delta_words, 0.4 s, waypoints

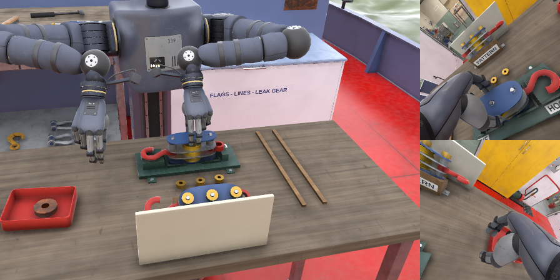R -255 606 874, 0 100 0, 0 0 -100, 39, tips 15 20 125, 23 73 126, 6 74 125, -10 40 66, -21 39 59. L -28 641 1024, 1 100 -2, -25 2 97, 54, tips 15 -10 124, 23 -80 126, 6 -80 125, -10 -43 56, -22 -42 51. Base. Camera 734, 2 54 84, 100 -4 0

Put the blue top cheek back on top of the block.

R right 0 close 1t500500500i500501500m500499501r500500500l500500500 L down 11 tipaway 0 close 15t501478497i499511499m500510498r500500500l501500500 B500500500
